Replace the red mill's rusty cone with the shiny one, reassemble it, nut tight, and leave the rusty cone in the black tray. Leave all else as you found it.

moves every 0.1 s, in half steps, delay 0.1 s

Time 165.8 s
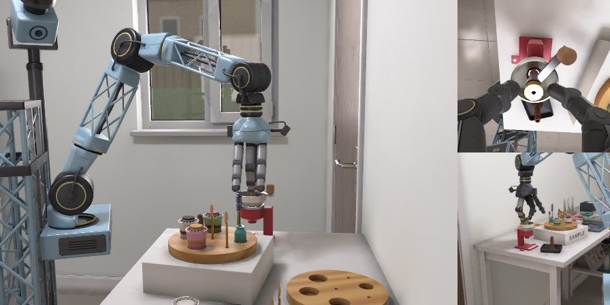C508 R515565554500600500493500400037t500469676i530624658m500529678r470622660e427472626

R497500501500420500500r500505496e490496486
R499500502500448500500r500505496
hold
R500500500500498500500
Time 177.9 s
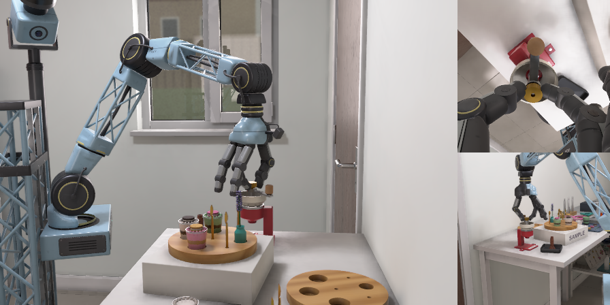C508 R515566554500600500424500435018t500478675i530595676m500519677r470595676e433476633

R495498504500504500500t500522491m500466484
R495498504500506500500t500508498m500488496
R497498505503506499500t500499500m500500501
Rm500500499
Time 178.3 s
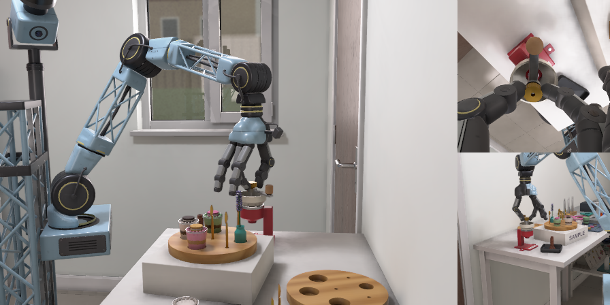C508 R515565554500600499423500437020t500477675i530595676m500520677r470595676e433476633

Rt500500499m500500499
R498496503500500500500t500500499
R499478502t500498499m500501499
R497454501t500493500i500510495m500507500r500510495
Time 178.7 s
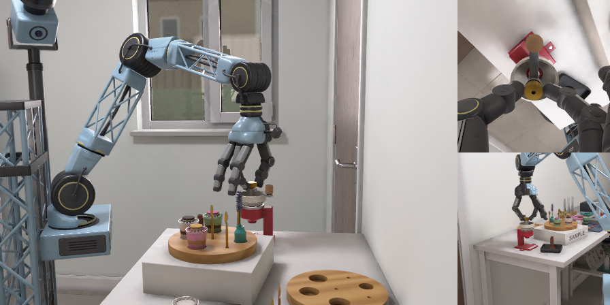C508 R515565554500600500422500438024t500475675i530595676m500522677r470595676e432476633

R493430503494500498500t500488500i500519489m500512500r500519489
R488420507489500495500t500487501i500520488m500514501r500520488
R481424514484498491500t500487501i500518488m500513501r500518488e419464505
R474440514481498489500i500511492r500511492e396456492
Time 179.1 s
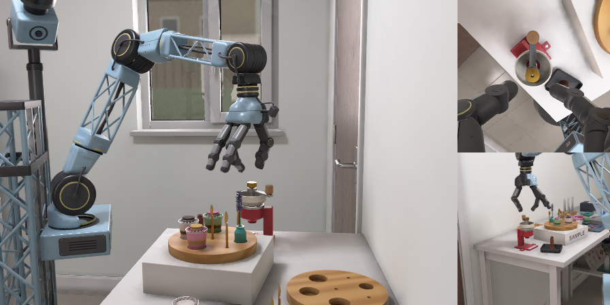C508 R513551555503600495422499438047t500464675i530613666m500534678r470613666e426473634

R471450514476500489500i500508494r500508494e381456479
R473454515476500489500i500505496r500505496e381462465
R475458515481500489500t500499500e389470453
R484472509486500493500e426482464
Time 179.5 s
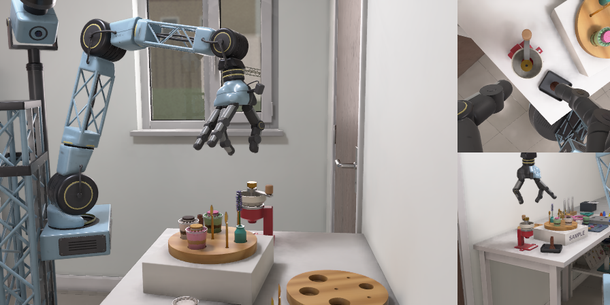C508 R508540558511597479422496437059t500458676i530624658m500540678r470624658e403464630

hold
hold
hold
hold
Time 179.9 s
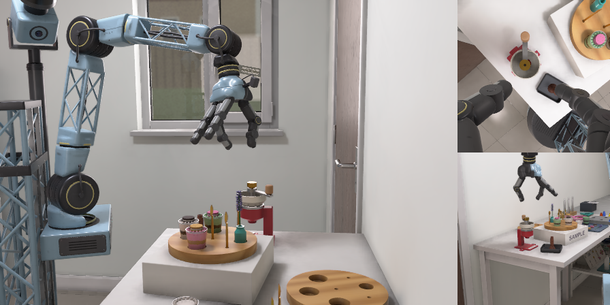C508 R507538558513596475422494438060t500458676i530625657m500541678r470625657e393462625

hold
hold
hold
hold
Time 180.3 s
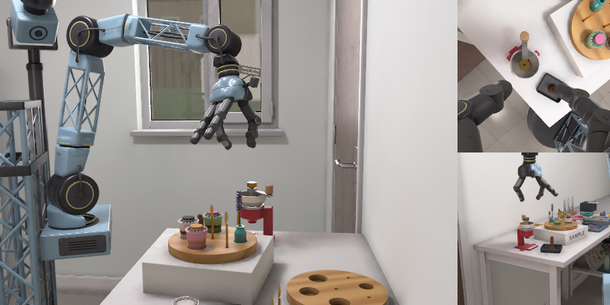C508 R507538558513596475422494438060t500458676i530625657m500541678r470625657e394462625

hold
hold
hold
hold
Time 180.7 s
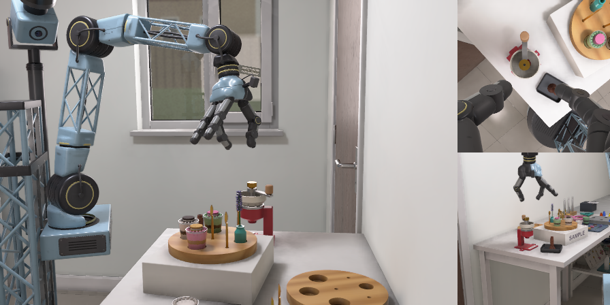C508 R507538558513596475422494438060t500458676i530625657m500541678r470625657e394462625

done
